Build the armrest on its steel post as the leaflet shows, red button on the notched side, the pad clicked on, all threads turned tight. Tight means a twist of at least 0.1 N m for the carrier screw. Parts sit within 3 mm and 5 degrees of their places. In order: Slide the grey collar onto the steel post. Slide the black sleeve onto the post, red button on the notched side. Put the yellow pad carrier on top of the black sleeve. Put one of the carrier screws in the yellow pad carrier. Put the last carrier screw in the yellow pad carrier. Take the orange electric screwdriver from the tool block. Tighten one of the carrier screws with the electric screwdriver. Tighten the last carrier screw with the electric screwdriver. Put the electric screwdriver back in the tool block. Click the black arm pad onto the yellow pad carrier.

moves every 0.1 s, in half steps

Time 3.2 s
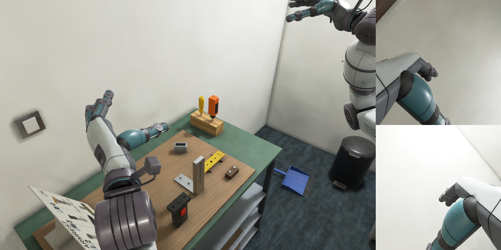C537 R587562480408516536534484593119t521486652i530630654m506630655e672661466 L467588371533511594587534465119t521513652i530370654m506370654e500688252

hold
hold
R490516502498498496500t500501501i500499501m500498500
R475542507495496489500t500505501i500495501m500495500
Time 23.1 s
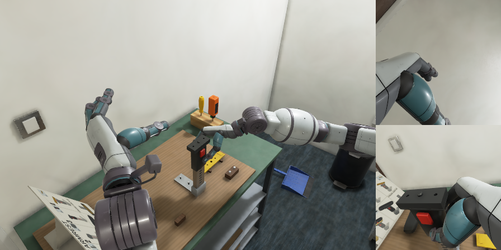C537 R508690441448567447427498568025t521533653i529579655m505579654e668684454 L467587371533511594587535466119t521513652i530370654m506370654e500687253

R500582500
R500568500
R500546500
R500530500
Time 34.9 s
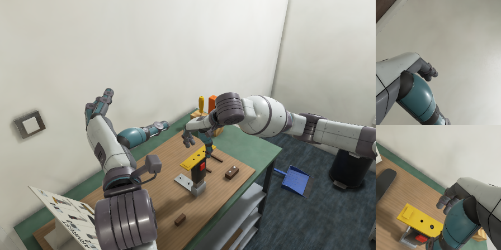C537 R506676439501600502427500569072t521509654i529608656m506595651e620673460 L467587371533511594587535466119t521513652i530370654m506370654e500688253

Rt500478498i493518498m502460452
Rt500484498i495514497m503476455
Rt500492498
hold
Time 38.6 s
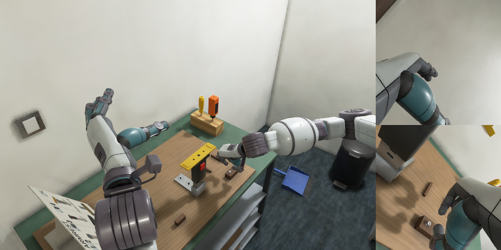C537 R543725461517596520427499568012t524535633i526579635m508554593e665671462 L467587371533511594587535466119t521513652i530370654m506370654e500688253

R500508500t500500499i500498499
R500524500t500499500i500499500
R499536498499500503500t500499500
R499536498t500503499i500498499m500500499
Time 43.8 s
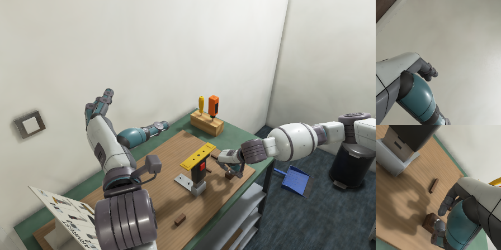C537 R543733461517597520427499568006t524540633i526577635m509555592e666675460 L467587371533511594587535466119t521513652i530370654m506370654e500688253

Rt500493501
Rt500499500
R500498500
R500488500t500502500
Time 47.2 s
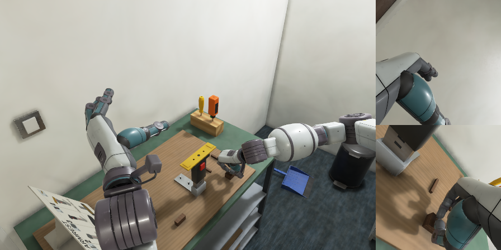C537 R543733461516597520426499568000t524544634i527569636m509555593e666675460 L467587371533511594587535466119t521513652i530370654m506370654e500688253

Rt500501499i500499499
Rt501503498i501497498m500500498
R500500500i501497497m500499496
R500496500t501506498i501494498
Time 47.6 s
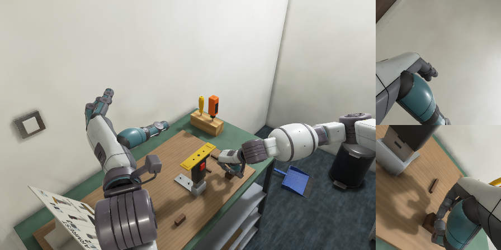C537 R543733461516597520426499568000t524544633i528569636m509554590e666675460 L467587371533511594587535466119t521513652i530370654m506370654e500688253

R500492500i501494497m500500496
R500490500t501507497i501493497m500500496
Ri501493496m500500496
Rt500506497i501494496m500500496
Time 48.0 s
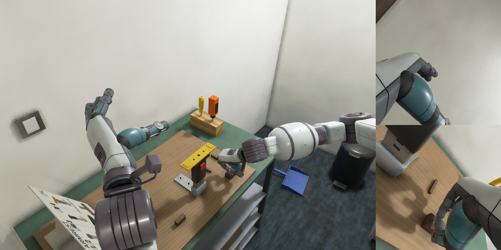C537 R543732461516597520426499568000t524544634i527568636m509554585e666675460 L467587371533511594587535466119t521513652i530370654m506370654e500688253

Rt500504498i501496498m500500496
hold
R500498500m500501498
R500492500
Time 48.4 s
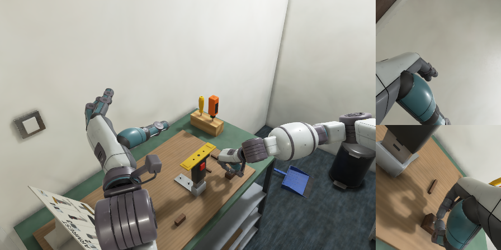C537 R543731461516597520426499568000t524544634i528568636m509555581e666675460 L467587371533511594587535466119t521513652i530370654m506370654e500688253

R500480500e497488508
R501458502e497478512
R503436501499498498500e501468517
R507410501499494498500
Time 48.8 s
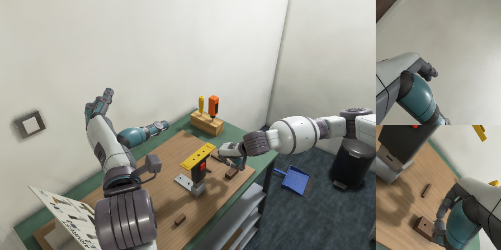C537 R543723461516597520426499567000t524544634i528568636m509555581e666671462 L467587371533511594587535466119t521513652i530370654m506370654e500688253

R513396505500490500500
R513386505500488500500i501495497
R513386505499486498500t501505498i501494497m500500499
R511386504499486498500t501506497i501494496
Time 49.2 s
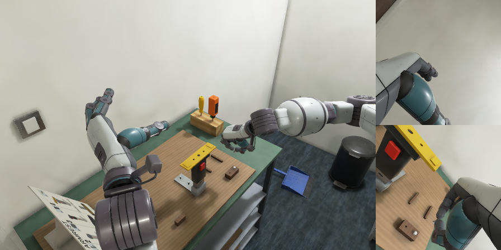C537 R546697462515596522420499559000t524544634i528568636m509555581e669659467 L468587371533511594587535466119t521513652i530370654m506370654e500688253

R506386504499486498500t501507497i501493496m500500498
R489388496498484501500e487462515
R471396484498482501500t500508496i501492495e462484513
R443422471499480498500t500507497i501493496m500501499e423518508
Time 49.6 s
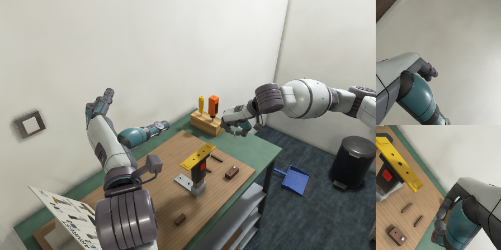C537 R543674460511597523413499549000t524544634i527568636m509555579e667651470 L468587371533511594587535466119t521513652i530370654m506370654e500688253

R416454459499478498500
R400488453500480500500
R398510449500482500500t500505498i501495497
R406520452502484499500
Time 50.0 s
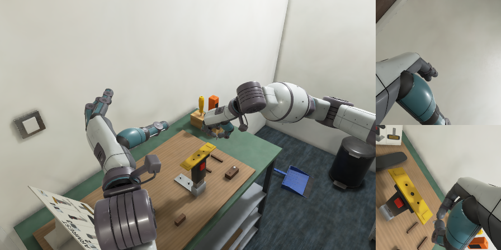C537 R522673450509597524407500536000t524544634i527568636m509556578e644661469 L467587371533511594587535466119t521513652i530370654m506370654e500688253

R417522456503486501500t500506497i501494496
R442524469501490502500t501507497i501493496
R468530483t501508496
R487522495499498503500t501507496
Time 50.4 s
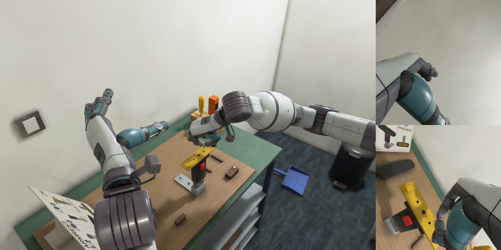C537 R511678445508596525405500531000t524544634i527568636m509556578e630667465 L467587371533511594587535466119t521513652i530370654m506370654e500688253

R497510499t501505497i501495497
Rt501504498i501496498m500499501
Rm500499502
hold
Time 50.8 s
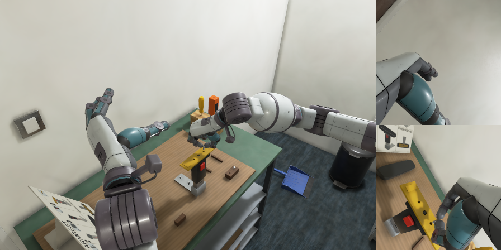C537 R511678445507597525405499530000t524544634i528568636m509555580e631668465 L467587371533511594587535466119t521513652i530370654m506370654e500688253

R500504500t500504498m500500502
R501510502
R501512502
R501510502
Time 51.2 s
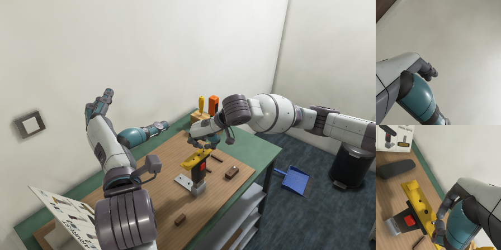C537 R511680445507597525405499530000t524544634i528568636m509555581e632668465 L467587371533511594587535466119t521513652i530370654m506370654e500688253

R500508500
R500508500
R500508500
R500506500
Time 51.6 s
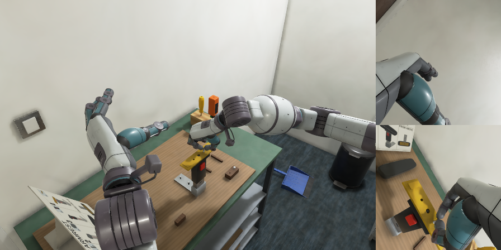C537 R511682445507597525405499530000t524544634i528568636m509555581e632669464 L467587371533511594587535466119t521513652i530370654m506370654e500688253

R500506500
R500506500
R500506500
hold
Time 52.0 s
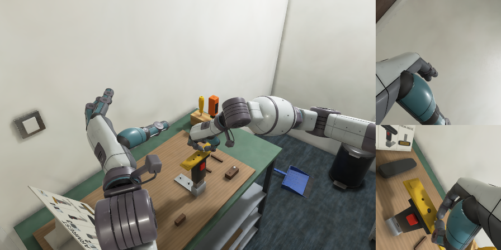C537 R511683445507597525405499530000t524544634i528568636m509555581e633669464 L467587371533511594587535466119t521513652i530370654m506370654e500688253

hold
hold
Rt500503499i500497498
Rt500501500i500499500
Rt500499500i500501500
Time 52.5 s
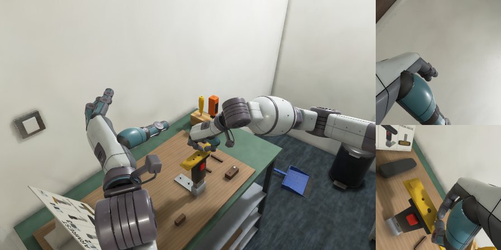C537 R511683445507597525405499530000t524544634i527568636m509555581e633669464 L467587371533511594587535466119t521513652i530370654m506370654e500688253

hold
Rt500498500i500502500
Rt500498500i500502500m500500501
Rt500495500i499506500m500499503
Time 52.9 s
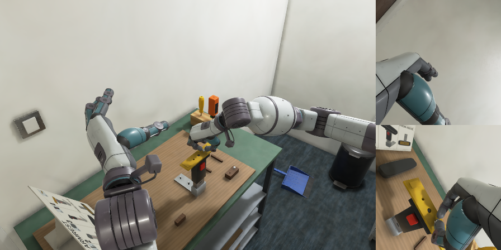C537 R511683445507597525405499530000t524542634i527570636m509555581e633669464 L467587371533511594587535466119t521513652i530370654m506370654e500688253

Ri499507499m500499506
Rt500498499m500500507
Rm500500507
Rt500501500m500500505
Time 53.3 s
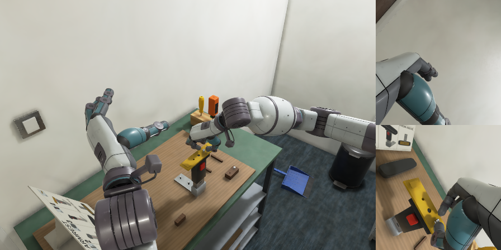C537 R511683445507597525405499530006t524539633i526577635m509555589e633669464 L467587371533511594587535466119t521513652i530370654m506370654e500688253

Rm500500504
hold
Ri500499500
hold
R503492501t501498500i500502500
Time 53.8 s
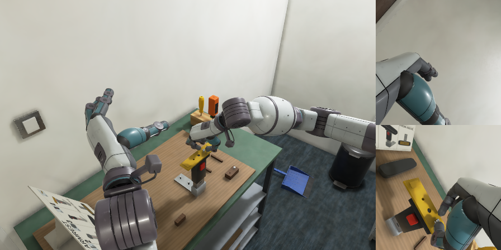C537 R511683445507597525405499530005t524540634i526576635m509555593e633669464 L467587371533511594587535466119t521513652i530370654m506370654e500688253

R507472506502502499500
R521458517502506499500t500498500
R551472541500516500500e548468518
R580502561498524501500
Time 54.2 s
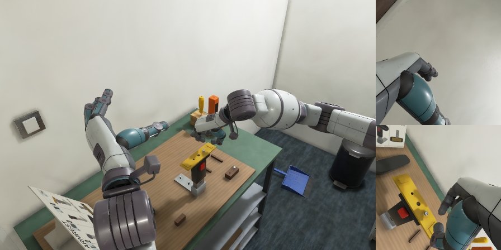C537 R517677449508596525406499535009t524538634i526579635m509555593e636665466 L467587371533511594587535466119t521513652i530370654m506370654e500687253

R591536567498528501500
R585564558500528500500
R571588547501524497500
R559602535501522497500
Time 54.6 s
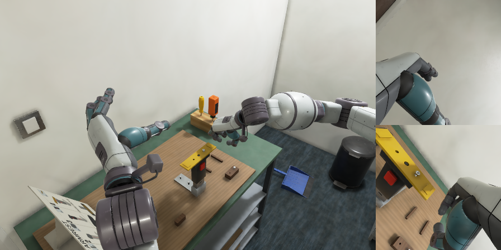C537 R536692462514597522416499554009t524537634i526579635m509555593e657662468 L468587371533511594587535466119t521513652i530370654m506370654e500688253

R551610525500520500500
R547612521500516500500e554504489
R544612520500514500500e543506489
R539604518500514500500e534510489
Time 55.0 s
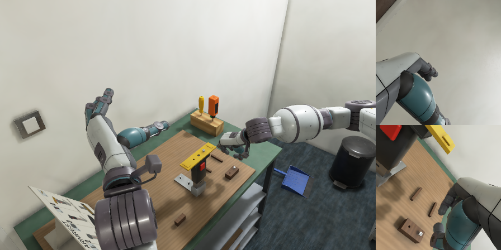C537 R546715466516597520423499564009t524537634i526579635m509555593e669663465 L468587371533511594587535466119t521513652i530370654m506370654e500687253

R530582513500512500500
R518552507
R508526503502502499500
hold
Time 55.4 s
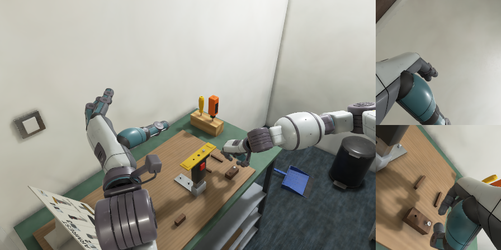C537 R549725468517597520426499567009t524537634i526579635m509555593e673665464 L467587371533511594587535466119t521513652i530370654m506370654e500688253

hold
R500500500
R500506500
R501522497498502501500
R500538496
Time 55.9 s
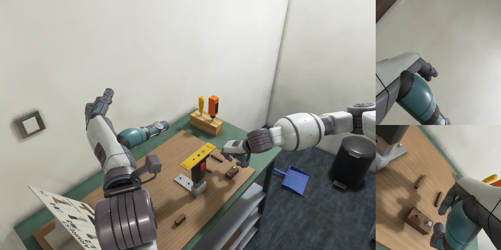C537 R549727468517597520426499568009t524537634i526579635m509555593e673666463 L467587371533511594587535466119t521513652i530370654m506370654e500688253

R500540496
R499528498501500502500
R500514500
hold
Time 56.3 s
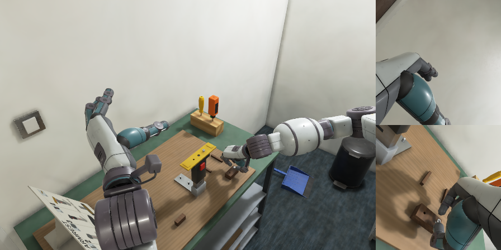C537 R549733467516597519427499568009t524537634i526579635m509555593e673669462 L467587371533511594587535466119t521513652i530370654m506370654e500688253

hold
hold
Rt500504499i500498500
Rt500506499i500495500
Rt500506500
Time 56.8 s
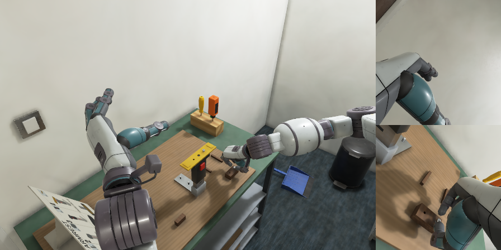C537 R549733467516597519427499568005t524540633i526577635m509555593e673669462 L467587371533511594587535466119t521513652i530370654m506370654e500688253

Ri500495500
Ri501495500
Rt500502500i501495500
Rt500503500i501495500
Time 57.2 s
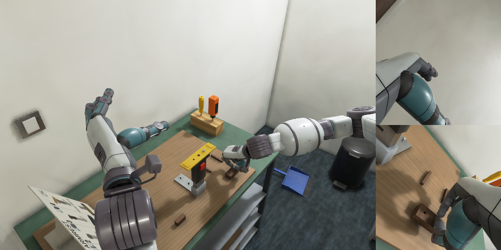C537 R549733467516597519427499568000t524544634i527571635m509555593e673669462 L467587371533511594587535466119t521513652i530370654m506370654e500688253

Rt500504500i500495500
Rt500500499i500499500
Rt501502498i501497498m500500498
Rt501503497i501497497m500499496
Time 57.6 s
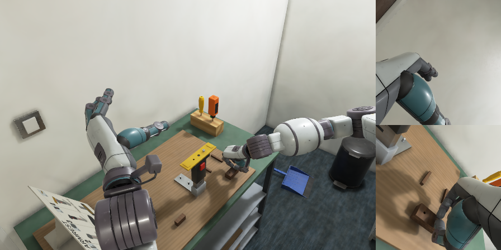C537 R549733467516597519427499568000t524544633i527569636m509555593e673669462 L467587371533511594587535466119t521513652i530370654m506370654e500688253

R500498500t501506498i501495498
R500494500i501495498m500500496
R500490500t501507497i501494497m500500496
R500492500i501493496m500500496
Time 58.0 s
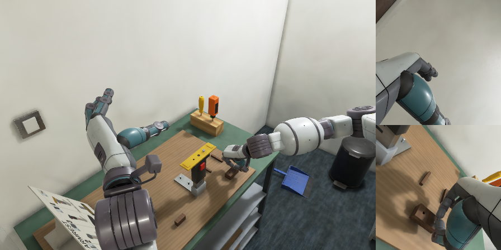C537 R549732467516597519427499568000t524545634i528569636m509554587e673668462 L467587371533511594587535466119t521513652i530370654m506370654e500688253

Rt501508497i501492496m500500496
R498498501t501507497m500500496
Rt501505497i501495497m500500496
Rt500504498i500496498
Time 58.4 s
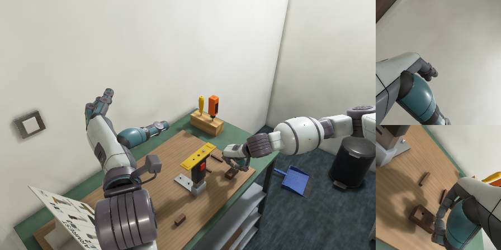C537 R549731467516597519427499568000t524545634i528569636m509554582e673668462 L467587371533511594587535466119t521513652i530370654m506370654e500688253

R500496500m500501498
R500488500m500501500
R497472499
R492446497500498500500
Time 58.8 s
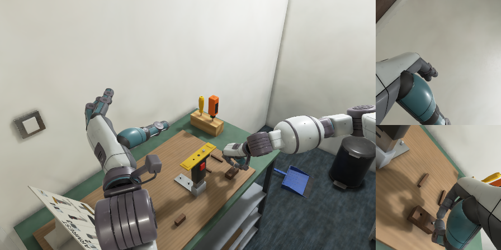C537 R549729467516597519427499568000t524545634i527569636m509555581e673667462 L467587371533511594587535466119t521513652i530370654m506370654e500688253

R480422494500496500500e480480513
R464404492500494500500e463486514
R451398489499492498500e448496512
R446396487499490498500e440500512
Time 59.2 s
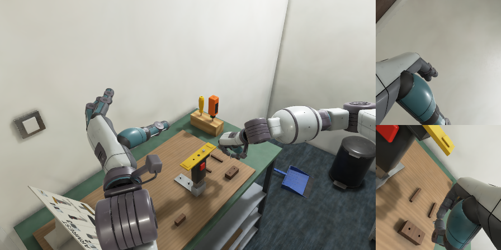C537 R542710466515597520424499565000t524545634i527569636m509555581e666664465 L468587371533511594587535466119t521513652i530370654m506370654e500688253

R445394485500490500500
R447396484500490500500
R444394483500490500500
R442398478499488498500
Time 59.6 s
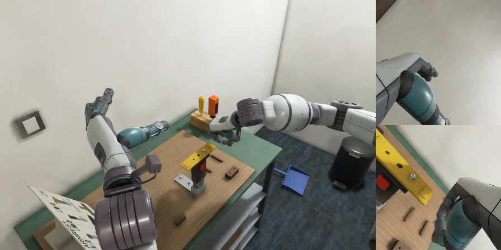C537 R532690463514597521420499560000t524545634i527569636m509555581e651665467 L467587371533511594587535466119t521513652i530370654m506370654e500688253

R438406469500486500500
R429420455502482499500e403492499
R427444439502478499500
R426476423500476500500
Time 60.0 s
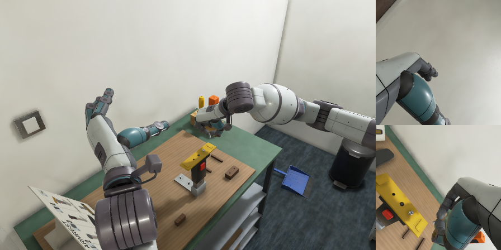C537 R516671453512597523412499548000t524545634i527569636m509555581e631664467 L467587371533511594587535466119t521513652i530370654m506370654e500688253

R431508415500476500500
R439526418500478500500
R451530430500482500500
R471534454501488502500
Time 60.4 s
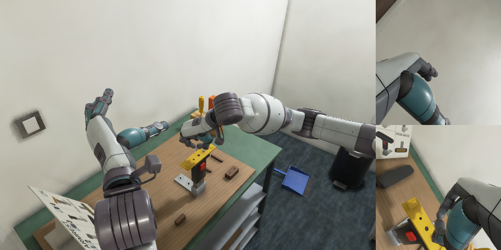C537 R503674437509596525406500534000t524545634i527569636m509555581e616669461 L467587371533511594587535466119t521513652i530370654m506370654e500688253

R485532476499492503500
R497520493
hold
R501500502500500500500
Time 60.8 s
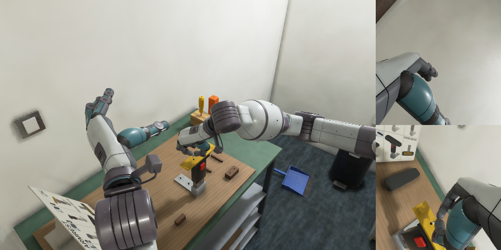C537 R501679434507597525405499530000t524545634i527569636m509555581e616672460 L468587371533511594587535466119t521513652i530370654m506370654e500688253

R500500500
hold
R500506500
R499508503
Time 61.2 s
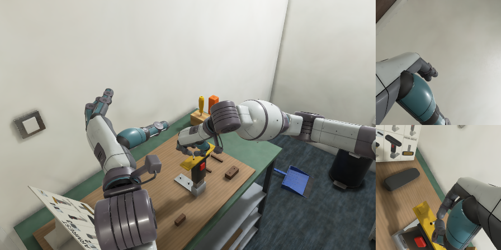C537 R501679434507597525405499530000t524545634i527569636m509555581e616672460 L467587371533511594587535466119t521513652i530370654m506370654e500688253

R499510503
R500508500
R500510500
R500508500
